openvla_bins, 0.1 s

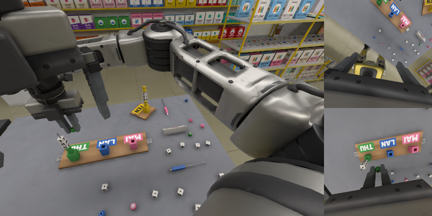R -280 63 432, 1 76 65, 97 -17 20, 16. L -133 26 173, 0 76 65, 77 -41 48, 110. Base. Camera 500, 0 -76 -65

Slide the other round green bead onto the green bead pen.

117 128 125 128 128 128 0 128 128 128 128 128 128 255 128 128 128
